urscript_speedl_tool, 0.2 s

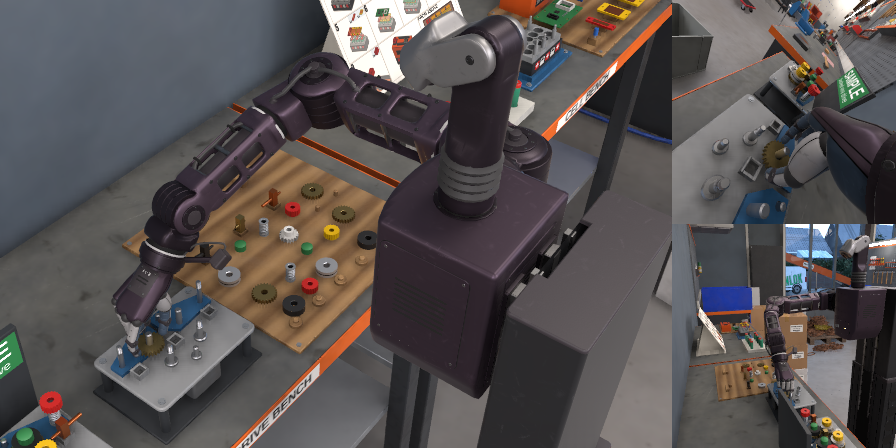R -235 1019 884, 0 100 -1, -59 -1 -80, 25, tips 12 13 104, 12 65 106, 5 38 53, -8 35 48, -18 34 44. Base. Camera 1990, 2 67 75, 100 -3 0

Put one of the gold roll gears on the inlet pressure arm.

speedl(in_tool([0.000, -0.006, -0.092, 0.00, 0.00, 0.00]), a=5)
rq_move(150)
set_thumb([0.000, -0.013, 0.000])
set_index([-0.001, 0.024, 0.000])
set_middle([0.000, -0.005, 0.030])
set_ring([0.000, -0.006, 0.016])
set_little([-0.001, 0.000, 0.015])
set_base([0.000, 0.000, 0.00])
